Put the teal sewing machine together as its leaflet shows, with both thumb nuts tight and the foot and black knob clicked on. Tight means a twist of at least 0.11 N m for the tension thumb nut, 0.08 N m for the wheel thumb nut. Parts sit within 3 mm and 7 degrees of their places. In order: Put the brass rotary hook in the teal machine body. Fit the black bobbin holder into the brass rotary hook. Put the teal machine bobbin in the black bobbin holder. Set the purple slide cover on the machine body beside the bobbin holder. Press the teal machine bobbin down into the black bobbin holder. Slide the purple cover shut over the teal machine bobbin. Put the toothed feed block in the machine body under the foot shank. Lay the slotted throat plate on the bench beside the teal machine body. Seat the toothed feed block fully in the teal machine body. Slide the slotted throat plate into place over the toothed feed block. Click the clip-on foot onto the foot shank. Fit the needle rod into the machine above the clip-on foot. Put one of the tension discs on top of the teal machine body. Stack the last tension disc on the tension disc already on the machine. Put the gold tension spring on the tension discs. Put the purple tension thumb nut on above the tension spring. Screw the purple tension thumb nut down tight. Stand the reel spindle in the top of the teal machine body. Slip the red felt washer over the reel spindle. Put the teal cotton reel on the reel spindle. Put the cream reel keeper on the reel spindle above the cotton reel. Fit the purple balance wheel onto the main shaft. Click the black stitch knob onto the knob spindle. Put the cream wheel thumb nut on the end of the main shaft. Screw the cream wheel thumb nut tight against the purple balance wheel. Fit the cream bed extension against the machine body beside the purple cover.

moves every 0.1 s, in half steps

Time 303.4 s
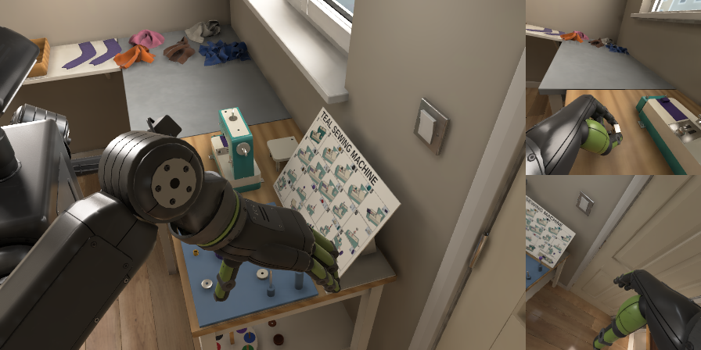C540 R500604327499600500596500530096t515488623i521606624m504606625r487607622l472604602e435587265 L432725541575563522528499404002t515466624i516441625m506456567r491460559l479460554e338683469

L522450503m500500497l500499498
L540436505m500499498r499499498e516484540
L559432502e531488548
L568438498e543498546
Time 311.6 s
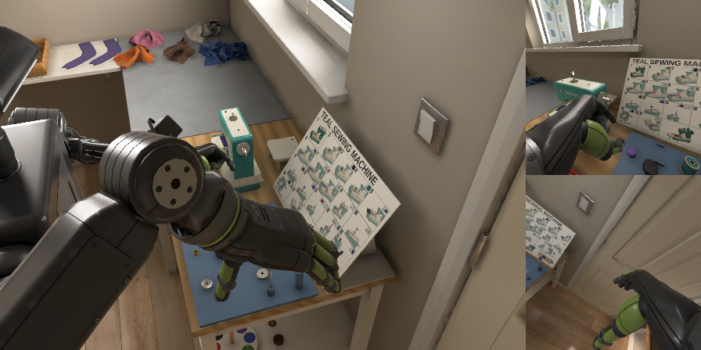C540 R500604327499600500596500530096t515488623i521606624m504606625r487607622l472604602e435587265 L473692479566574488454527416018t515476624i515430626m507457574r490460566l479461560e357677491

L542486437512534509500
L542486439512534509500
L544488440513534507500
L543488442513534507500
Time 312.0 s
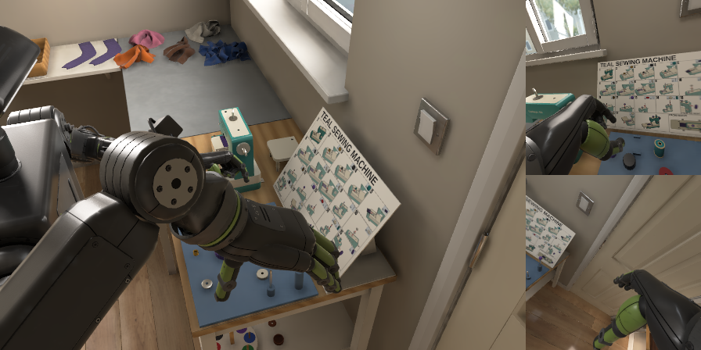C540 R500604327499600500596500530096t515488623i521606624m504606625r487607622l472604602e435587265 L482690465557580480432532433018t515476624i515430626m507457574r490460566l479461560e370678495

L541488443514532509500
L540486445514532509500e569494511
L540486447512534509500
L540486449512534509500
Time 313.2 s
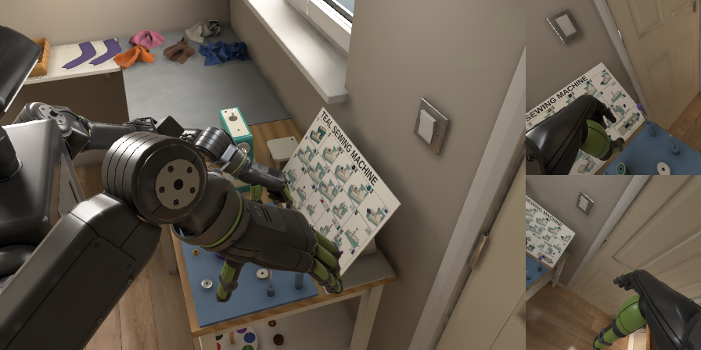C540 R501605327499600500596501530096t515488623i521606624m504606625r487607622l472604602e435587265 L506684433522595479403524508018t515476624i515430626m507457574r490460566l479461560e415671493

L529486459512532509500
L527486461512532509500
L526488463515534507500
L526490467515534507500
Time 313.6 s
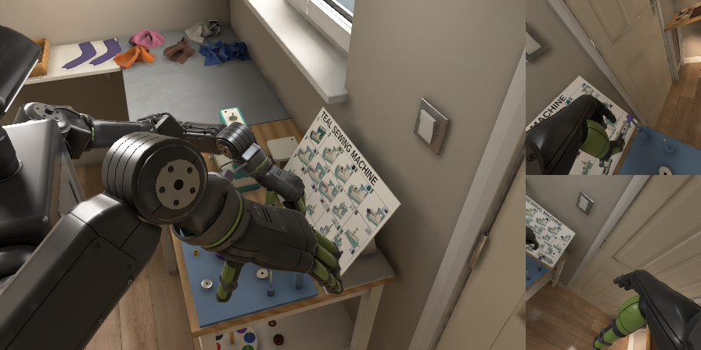C540 R501605327499600500596501530096t515488623i521606624m504606625r487607622l472604602e435587265 L512682424511598486407515535018t515476624i515430626m507457574r490460566l479461560e428665488

L523490468512532509500
L521492470512532509500
L518494471513532507500
L516496475513532507500
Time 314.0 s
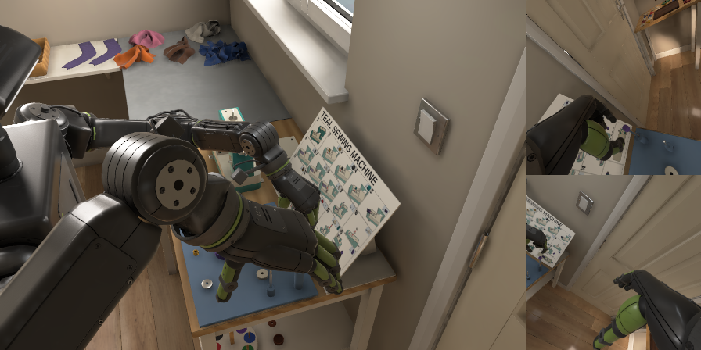C540 R501605327499600500596501530096t515488623i521606624m504606625r487607622l472604602e435587265 L516681418502600495418505557018t515476624i515430626m507457574r490460566l479461560e439659482

L512502480513528507500
L509510486509520506500
L506514491505512503500
L501508496
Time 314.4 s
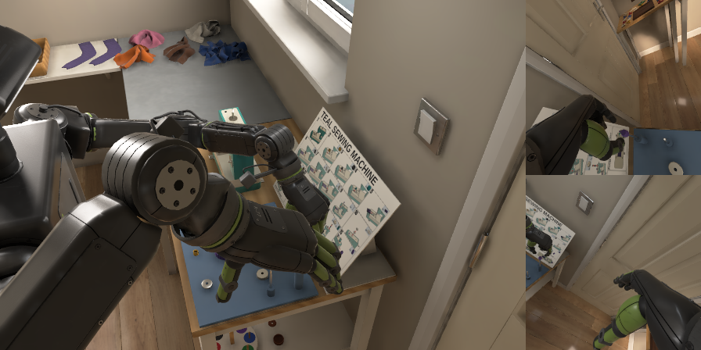C540 R501605327499600500596501530096t515488623i521606624m504606625r487607622l472604602e435587265 L519683415498600501426498568018t515476624i515430626m507457574r490460566l479461560e445656476

hold
hold
hold
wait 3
L497516503498500502500
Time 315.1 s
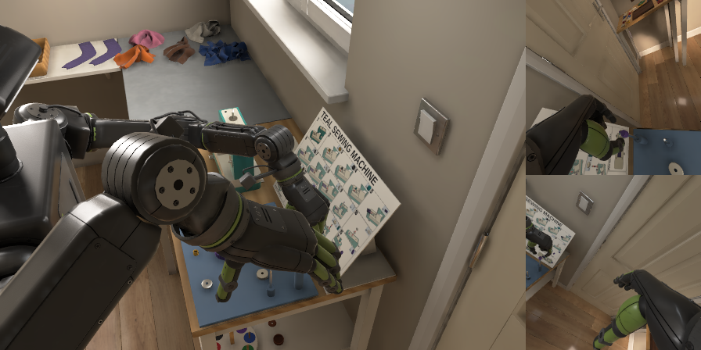C540 R501605327499600500596501530096t515488623i521606624m504606625r487607622l472604602e435587265 L519684415498600501426498568018t515476624i515430626m507457574r490460566l479461560e445656476

L497534505
L497536505498500502500e493512503
L498526502
L498514500
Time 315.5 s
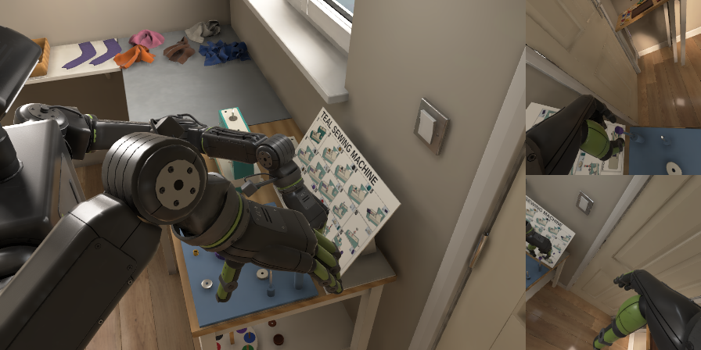C540 R501605327499600500596501530096t515488623i521606624m504606625r487607622l472604602e435587265 L519691416497600500426498568018t515476624i515430626m507457574r490460566l479461560e443658476

hold
hold
Lt500496500i500506500
hold
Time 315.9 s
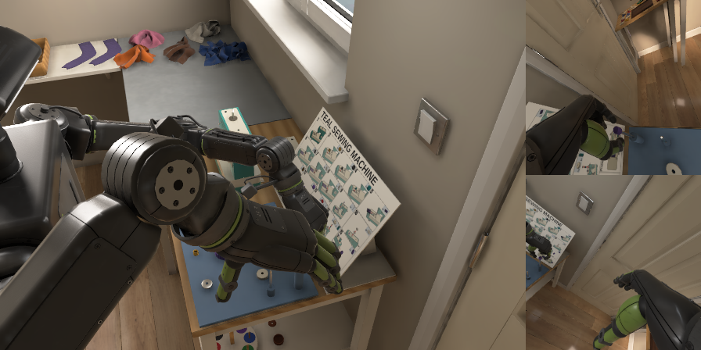C540 R501605327499600500596501530096t515488623i521606624m504606625r487607622l472604602e435587265 L518692415497600500426498568015t515475624i515432626m507457574r490460566l479461560e443659476

Lt500496500i500506500
Lt500496500i500506500
Li500506500
Lt500496500i501506500
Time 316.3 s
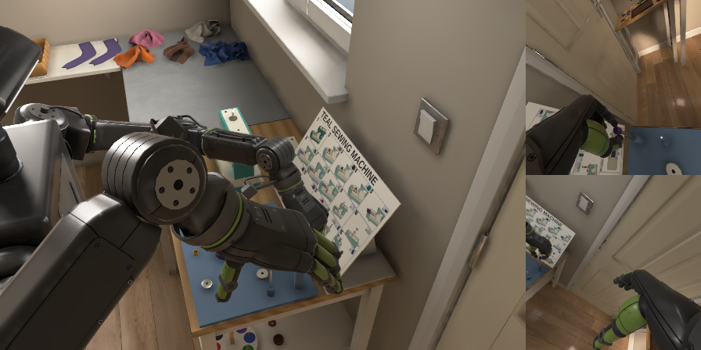C540 R501605327499600500596501530096t515488623i521606624m504606625r487607622l472604602e435587265 L518692415497600500427498568008t515471624i515439626m507457574r490460566l479461560e443659476

Lt500496500i501507499
Lt500496500i501507500
Lt500497499i500505498
Lt501491497i502510496m500500498r500499498l500499498
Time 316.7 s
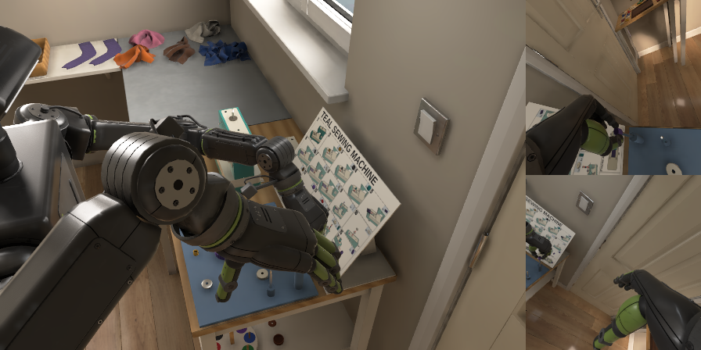C540 R501605327499600500596501530096t515488623i521606624m504606625r487607622l472604602e435587265 L518692415497600500426498568005t515470625i516443626m507457574r490460566l479461560e443659476

Lt502484495i503515493m500500497r500500497l500500497
Lt502482494i503516493
Lm500500497r500500497l501500497
Lm500500497r500500497
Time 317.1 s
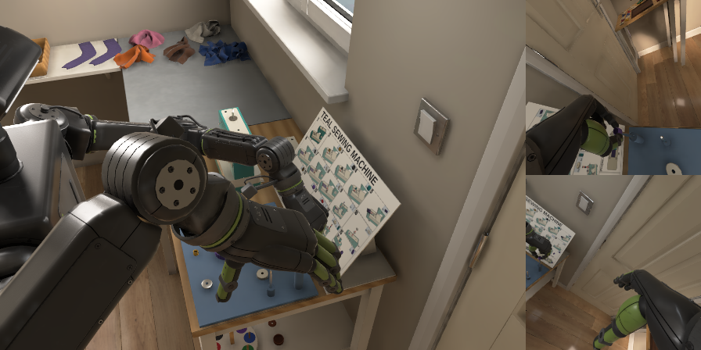C540 R501605327499600500596501530096t515488623i521606624m504606625r487607622l472604602e435587265 L518692415497600500426498568003t515468624i517444625m507456571r490460562l479461556e443659476

Lm500500497l501499498
Lm500500497r500500497l500500498
hold
L498494502m500500497r500500497l500500498
L498478502
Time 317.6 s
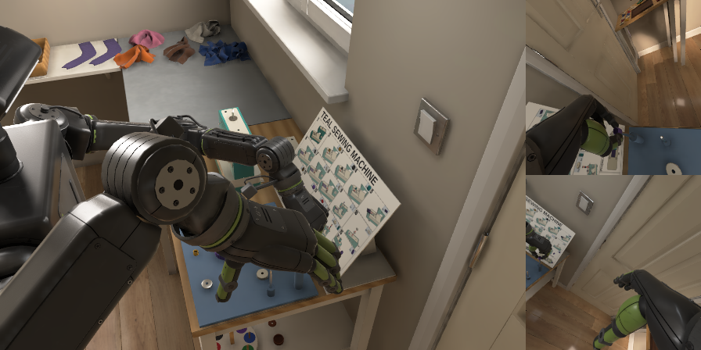C540 R501605327499600500596501530096t515488623i521606624m504606625r487607622l472604602e435587265 L518692415497600500427498568003t515468624i516444625m507456567r491460559l479460553e443659476

L498456502m500500497r499499498l500499498
L498428500
L496408501
L484404515500498500500m500499498r500499499l500499499
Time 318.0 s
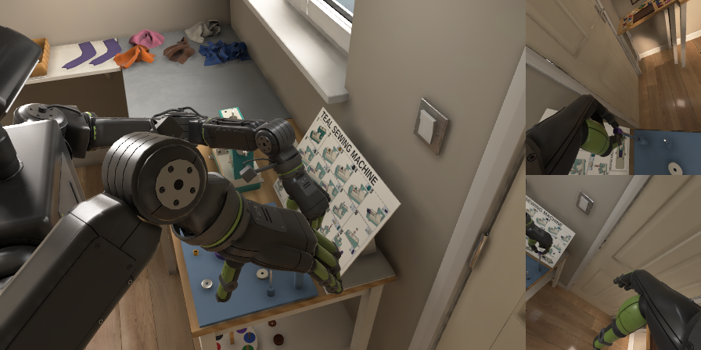C540 R501605327499600500596501530096t515488623i521606624m504606625r487607622l472604602e435587265 L518680415497600499426498568003t515468624i516444625m507456564r490459557l479459552e446652477

L471410531500494500500t501489497i501511496
L456424550500490500500t501490498i501510497r500499499l500499499
L447438564500490500500t501489497i502511496r500498499
L443448574500490500500t501487496i502513495
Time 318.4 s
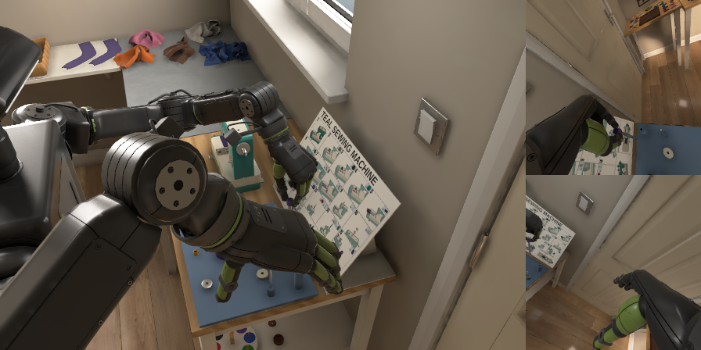C540 R501605327499600500596501530096t515488623i521606624m504606625r487607622l472604602e435587265 L510661425498600500422499563004t515468624i516443626m507455563r490458556l478458551e442646485

L442454578500490500500t502485495i503515494
L444460580500490500500t502483494i503517493e445478558
L447462585500490502500i503516494e441480555
L449464585500490502500
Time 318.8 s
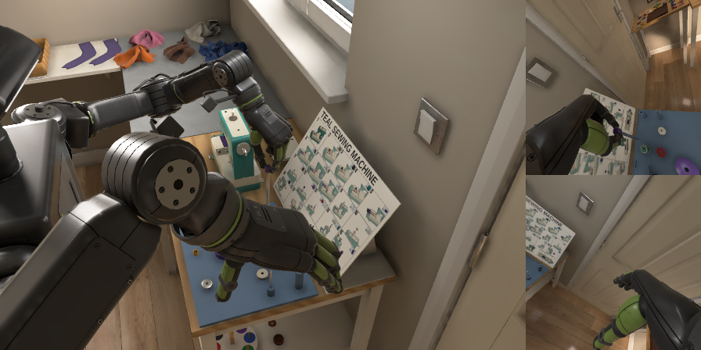C540 R501605327499600500596501530096t515488623i521606624m504606625r487607622l472604602e435587265 L500653440499600499418499558003t515468624i517444625m507455563r490457556l478458551e429642498

L449466585502490500500
L450466588502490500500
L452468590500490500500t502487496i502516494
L454470590500490500500t502489497i502514495
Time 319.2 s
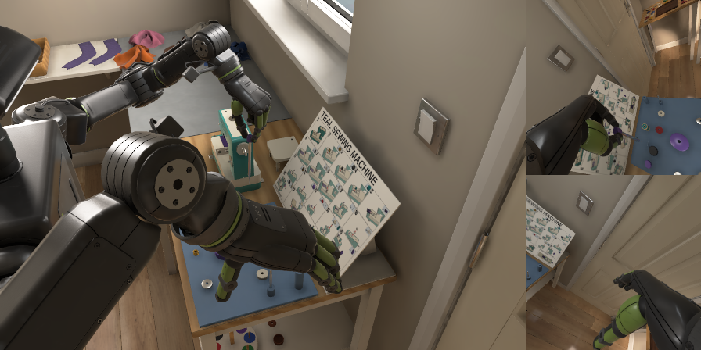C540 R501605327499600500596501530096t515488623i521606624m504606625r487607622l472604602e435587265 L490646459499600500414499551003t515467624i517443626m507455563r490457556l478458551e415639507

L456472591500492500500t501494499i500509497
L457472593500492500500i500508497
L458474591500490500500l500500501
L460474592502490500500t502492498i501507498m500500501
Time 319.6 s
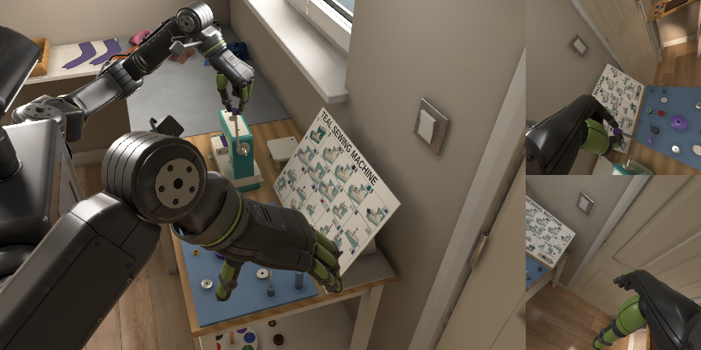C540 R501605327499600500596501530096t515488623i521606624m504606625r487607622l472604602e435587265 L479640482499600499410500544004t515469624i516443625m507455563r490457556l478458551e402636512

L463476594502490500500
L465478597500490500500
L467480595500490500500
L469482598502488500500
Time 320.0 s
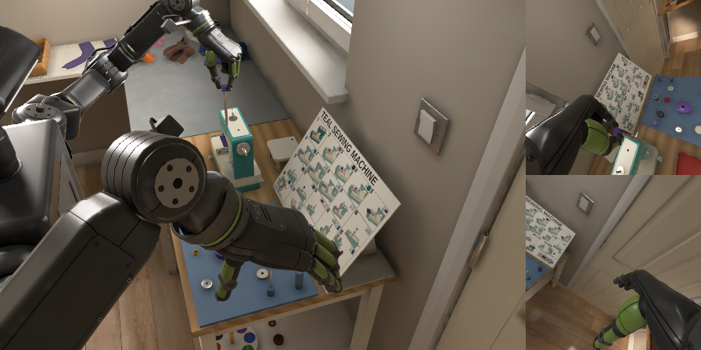C540 R501605327499600500596501530096t515488623i521606624m504606625r487607622l472604602e435587265 L473636500499600499407500538004t516468624i516443626m507455563r490457556l478458551e393634514

L473486596502488500500e479482504
L477490599502488500500t500493498r500500501
L480496600500488500500t500491497i501510496
L487508597500488498500t501489497i502511496r499500500
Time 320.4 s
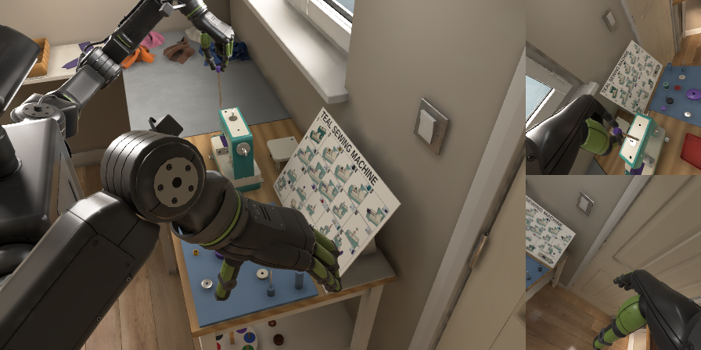C540 R500604328499600500596501530096t515488623i521606624m504606625r487607622l472604602e435587265 L468634522499600500404499529004t516468624i516443626m507455563r490457556l478458551e390631515

L495520589502488498500t501487496i502513495m500500499
L503530562502490500500t501485495i502514495r500500499
L508532530t502484495i503515494l501500499
L506520510t501486496i502514495
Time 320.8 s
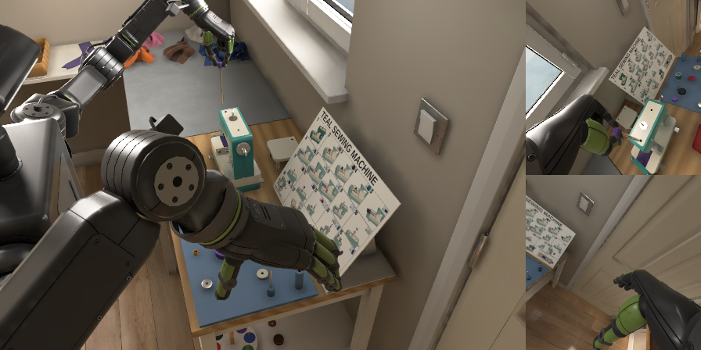C540 R501604328499600500596501530096t515488623i521606624m504606625r487607622l472604602e435587265 L467639539500600499402500522003t516468624i516443626m507455563r490457556l478458551e392631514

L500506500t501492498i502509497
L498498498t501494498i501507497
Li501507498l500500501
Lm500500501
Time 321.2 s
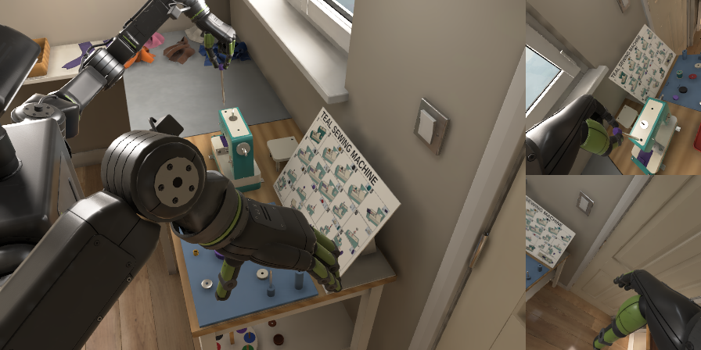C540 R501604328499600500596501530096t515488623i521606624m504606625r487607622l472604602e435587265 L468641540499600500402500522004t516468624i516443625m507455563r490457556l478458551e392631514

Lr500500501
hold
hold
hold
hold
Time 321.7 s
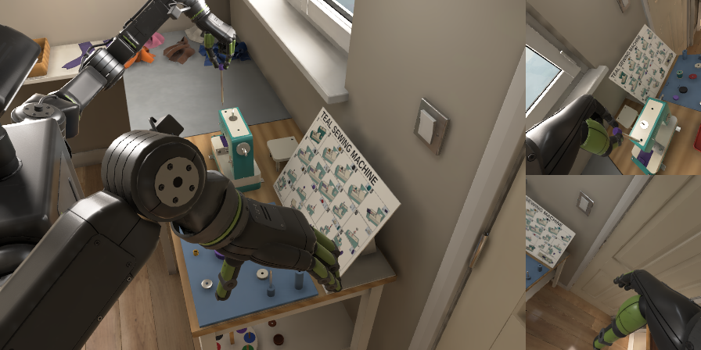C540 R501604328499600500596501530096t515488623i521606624m504606625r487607622l472604602e435587265 L468641540500600500402500522004t516468624i516443626m507455563r490457557l478458552e392631514

L499496496
hold
hold
L498496498
hold
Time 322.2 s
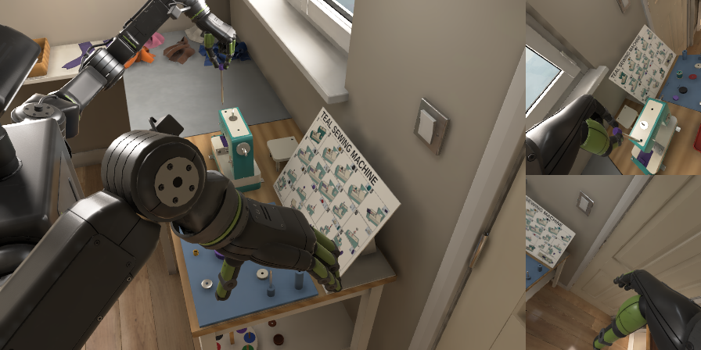C540 R501604328499600500596501530096t515488623i521606624m504606625r487607622l472604602e435587265 L468641539500600500402500522004t516468624i516443626m507455563r490457557l478458552e392631514

hold
L498500498499500496500
L498504498495498493500
L496504499
